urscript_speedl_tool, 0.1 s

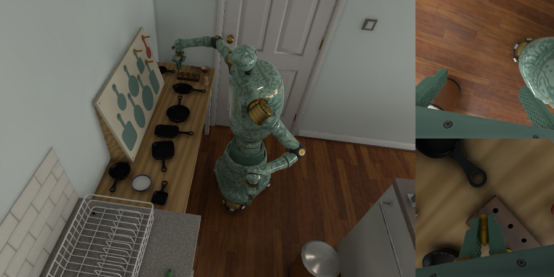R -175 1355 2014, -6 100 2, 62 2 79, 11. L 306 1522 951, -2 100 0, 2 0 100, 110. Base. Camera 2218, 3 73 68, 100 -4 0

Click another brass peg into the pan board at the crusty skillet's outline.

speedl(in_tool([0.032, -0.181, -0.137, 0.29, 0.48, -0.01]), a=5) # right
rq_move(255) # right
speedl(in_tool([0.000, 0.000, 0.000, 0.00, 0.00, 0.00]), a=5) # left
rq_move(0) # left
set_base([0.000, 0.000, 0.00])
